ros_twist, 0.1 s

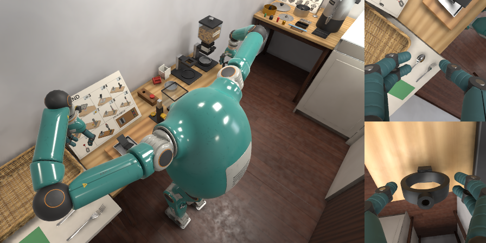R 313 -708 71, 1 0 -100, 99 -13 1, 90, tips 0 -54 146, 12 53 147, -12 53 147. L 294 383 304, 1 0 -100, -79 -61 0, 44, tips 0 31 146, 12 -30 147, -12 -30 147. Base. Camera -299 487 1059, 40 -48 -79, -73 -68 4

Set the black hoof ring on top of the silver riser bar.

right_twist: {linear: {x: 0.000, y: 0.000, z: 0.000}, angular: {x: 0.00, y: 0.00, z: 0.00}}
right_gripper: {position: 0.091}
right_thumb: {thumb_x: 0.000, thumb_y: 0.000, thumb_z: 0.000}
right_index: {index_x: 0.000, index_y: 0.000, index_z: 0.000}
right_middle: {middle_x: 0.000, middle_y: 0.000, middle_z: 0.000}
left_twist: {linear: {x: 0.000, y: 0.000, z: 0.000}, angular: {x: 0.00, y: 0.00, z: 0.00}}
left_gripper: {position: 0.044}
left_thumb: {thumb_x: 0.000, thumb_y: 0.000, thumb_z: 0.000}
left_index: {index_x: 0.000, index_y: 0.000, index_z: 0.000}
left_middle: {middle_x: 0.000, middle_y: 0.000, middle_z: 0.000}
cmd_vel: {linear: {x: 0.000, y: 0.000}, angular: {z: 0.00}}
